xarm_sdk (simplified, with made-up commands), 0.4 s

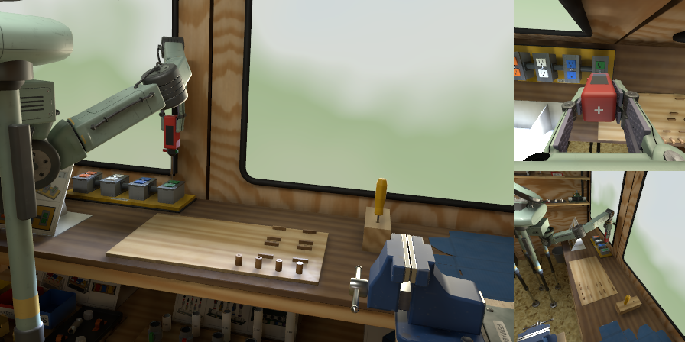R 813 106 274, 1 1 -100, 34 -94 -1, 41. Base. Camera -408 -946 529, 84 49 -24, 52 -85 4
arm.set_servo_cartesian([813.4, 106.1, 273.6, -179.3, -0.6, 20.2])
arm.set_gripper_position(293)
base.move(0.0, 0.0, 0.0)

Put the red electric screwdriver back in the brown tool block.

arm.set_servo_cartesian([820.6, 58.8, 284.1, -179.4, -0.6, 19.7])
arm.set_gripper_position(212)
